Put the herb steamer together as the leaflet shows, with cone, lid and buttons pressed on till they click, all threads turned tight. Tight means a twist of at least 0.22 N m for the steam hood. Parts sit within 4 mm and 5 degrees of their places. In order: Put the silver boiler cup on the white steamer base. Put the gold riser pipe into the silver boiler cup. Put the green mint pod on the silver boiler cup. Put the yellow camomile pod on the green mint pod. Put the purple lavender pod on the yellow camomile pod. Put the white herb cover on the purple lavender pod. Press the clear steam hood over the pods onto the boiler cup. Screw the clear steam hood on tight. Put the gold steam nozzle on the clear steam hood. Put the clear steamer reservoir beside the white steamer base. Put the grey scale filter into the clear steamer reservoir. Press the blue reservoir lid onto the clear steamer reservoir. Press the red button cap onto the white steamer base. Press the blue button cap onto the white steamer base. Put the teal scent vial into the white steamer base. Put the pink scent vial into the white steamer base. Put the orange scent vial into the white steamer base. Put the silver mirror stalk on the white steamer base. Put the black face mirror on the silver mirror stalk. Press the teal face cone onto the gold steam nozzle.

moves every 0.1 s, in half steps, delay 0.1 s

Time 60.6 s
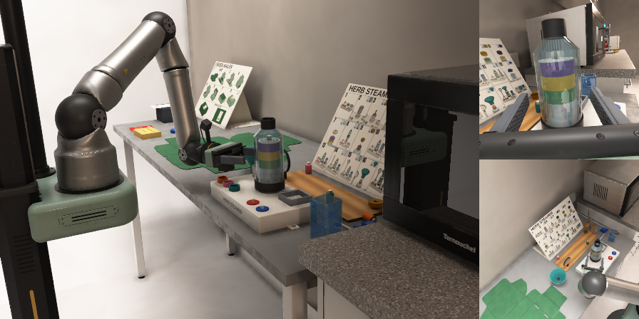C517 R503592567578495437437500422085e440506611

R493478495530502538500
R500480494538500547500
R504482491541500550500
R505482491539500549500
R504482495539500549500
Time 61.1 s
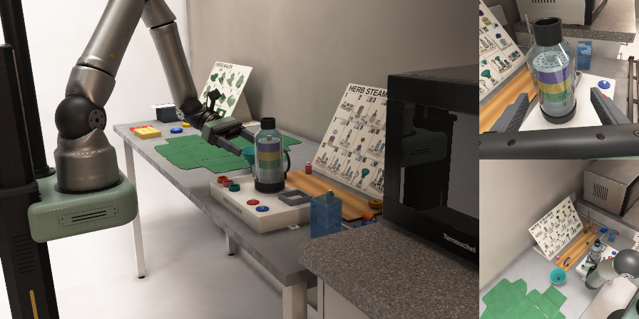C517 R503586565568548444437500423085e432475579

R503482497541500550500
R505480498538498547500
R507478498535492543500
R507476498531486542500
R509474499529482541500e493490441
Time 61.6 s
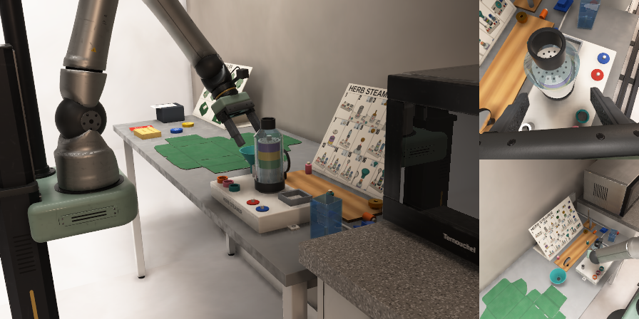C517 R505580565540587470441500419085e424465554

R509472499526476542500e505496448
R510466495523468541500e513498460
R511460494521458540500e522502470
R517450489515446538500
R525440484508434533500
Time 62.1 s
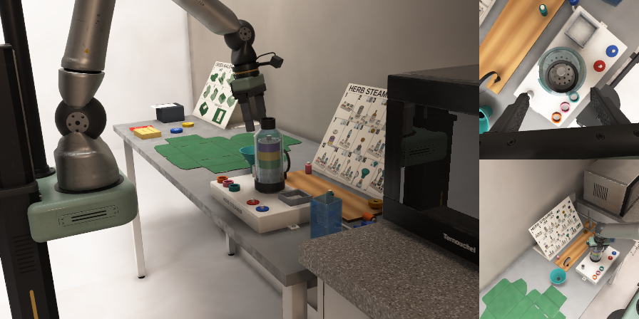C517 R508569563510599497472500404085e427465544

R529452481505444521500
R527474480501462509500
R515490489499480504500
hold
R501500498
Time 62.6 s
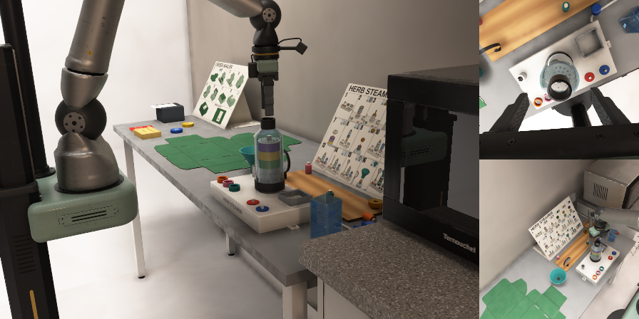C517 R514562559500600500503500400085e433467542

hold
hold
hold
R500522500500500500465
R500542500
R500544500
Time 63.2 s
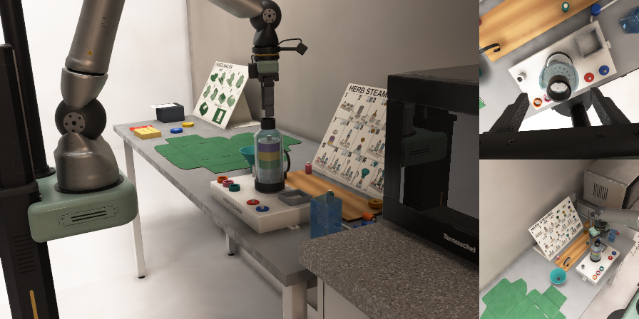C517 R514565559500600500503500400064e435467542

R499532502
R499516502
R500506500
hold
hold
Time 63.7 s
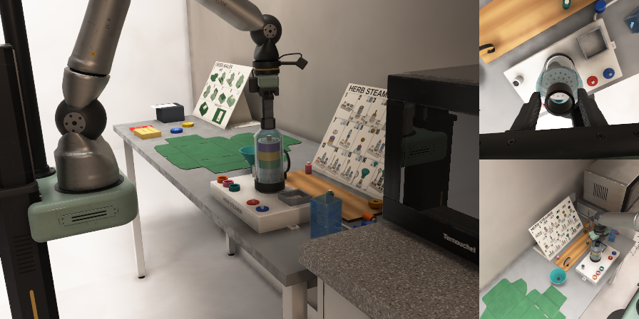C517 R514571559500600500503500400050e437468542

R500500500500500500474
hold
hold
hold
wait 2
R500500500500544500500
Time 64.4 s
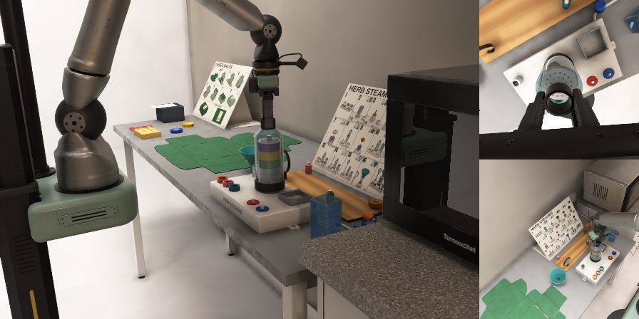C517 R514571559500600500503500400037e437468542

R500500500501588498500
R500500500501602498500
R500500500501602498500
R500500500500604500500
R500500500500604500500
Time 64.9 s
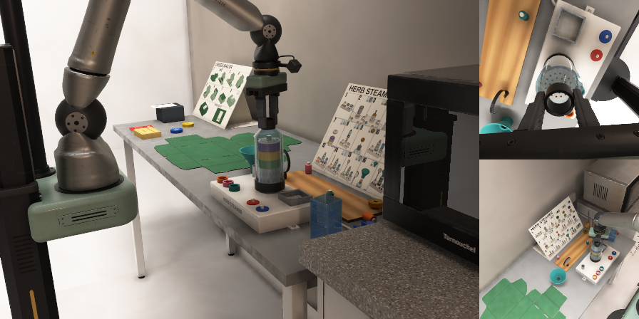C517 R514571559500600500422500437037e436468545

R500500500500604500500
R500500500498604499500
R500500500498602499500
R500500500498602499500
R500500500498604499500
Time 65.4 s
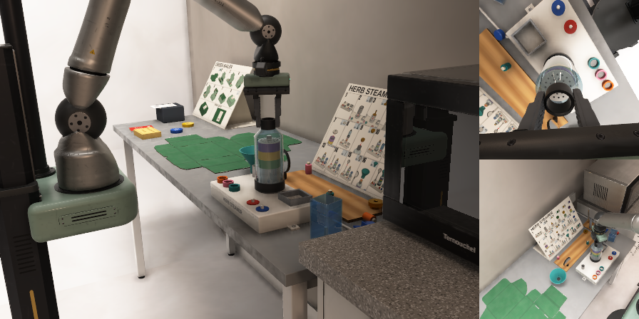C517 R514571559500600500405500531037e436468548

R500500500498604499500
R500500500498604499500
R500500500498604499500
R500500500499602502500
R500500500499602502500
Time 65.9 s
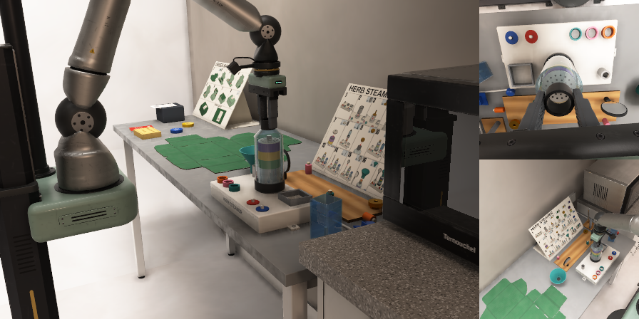C517 R514571559500600500474500596037e435468551

R500500500499604502500
R500500500499604502500
R500500500499604502500
R500500500499604502500
R500500500499604502500
